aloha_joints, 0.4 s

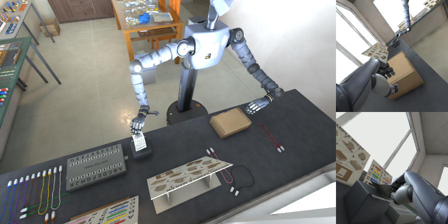R joints 20 84 -87 85 -56 -80 167, 403 -670 107, 73 -48 -48, 40 -28 88, 0, tips 16 43 123, 21 53 125, 5 52 124, -12 49 121, -28 51 109. L joints 32 34 -26 78 101 -81 -76, 522 161 114, -1 -42 -91, -2 91 -42, 28, tips 16 -26 124, 21 -69 125, 4 -70 126, -12 -68 122, -27 -69 109. Torso joints 728. Base. Camera 929 -693 1012, -55 25 -80, 39 92 2
[0.560, 0.588, -0.448, 1.367, 1.768, -1.412, -1.324, 0.29, 0.016, -0.026, 0.124, 0.021, -0.069, 0.125, 0.004, -0.070, 0.126, -0.012, -0.068, 0.122, -0.027, -0.069, 0.109, 0.349, 1.458, -1.522, 1.490, -0.980, -1.398, 2.908, 0.00, 0.016, 0.043, 0.123, 0.021, 0.053, 0.125, 0.005, 0.052, 0.124, -0.012, 0.049, 0.121, -0.028, 0.051, 0.109, 0.728, 0.000, 0.000, 0.000]

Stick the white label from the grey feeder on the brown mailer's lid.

[0.730, 0.552, -0.622, 1.404, 1.517, -1.432, -1.113, 0.25, 0.015, -0.027, 0.124, 0.021, -0.066, 0.125, 0.004, -0.066, 0.125, -0.012, -0.068, 0.122, -0.027, -0.069, 0.109, 0.354, 1.530, -1.494, 1.573, -0.984, -1.459, 2.929, 0.00, 0.017, 0.058, 0.117, 0.020, 0.042, 0.121, 0.005, 0.048, 0.122, -0.012, 0.048, 0.120, -0.028, 0.051, 0.109, 0.728, 0.000, 0.000, 0.000]
